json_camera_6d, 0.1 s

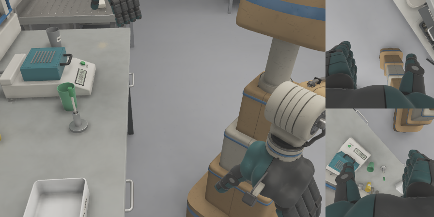R -186 -357 1097, 0 78 63, 75 41 -51, 156, tips 0 -96 181, 43 93 184, 14 93 184, -14 93 184, -43 93 184. L 207 210 636, 0 78 63, -75 -41 51, 156, tips 0 97 180, 43 -93 183, 14 -93 183, -14 -93 183, -43 -93 183. Camera 783, 0 -78 -63
{"right": {"position": [-0.186, -0.357, 1.097], "rotation": [0.657, -0.474, 0.586, 0.754, 0.411, -0.512], "gripper": 0.156, "thumb": [0.000, -0.096, 0.181], "index": [0.043, 0.093, 0.184], "middle": [0.014, 0.093, 0.184], "ring": [-0.014, 0.093, 0.184], "little": [-0.043, 0.093, 0.184]}, "left": {"position": [0.207, 0.210, 0.636], "rotation": [-0.657, 0.473, -0.587, -0.754, -0.410, 0.513], "gripper": 0.156, "thumb": [0.000, 0.097, 0.180], "index": [0.043, -0.093, 0.183], "middle": [0.014, -0.093, 0.183], "ring": [-0.014, -0.093, 0.183], "little": [-0.043, -0.093, 0.183]}}

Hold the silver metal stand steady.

{"right": {"position": [-0.186, -0.358, 1.098], "rotation": [0.657, -0.476, 0.585, 0.754, 0.410, -0.513], "gripper": 0.156, "thumb": [0.000, -0.096, 0.181], "index": [0.043, 0.093, 0.184], "middle": [0.014, 0.093, 0.184], "ring": [-0.014, 0.093, 0.184], "little": [-0.043, 0.093, 0.184]}, "left": {"position": [0.207, 0.209, 0.636], "rotation": [-0.657, 0.473, -0.587, -0.754, -0.410, 0.513], "gripper": 0.156, "thumb": [0.000, 0.097, 0.180], "index": [0.043, -0.093, 0.183], "middle": [0.014, -0.093, 0.183], "ring": [-0.014, -0.093, 0.183], "little": [-0.043, -0.093, 0.183]}}
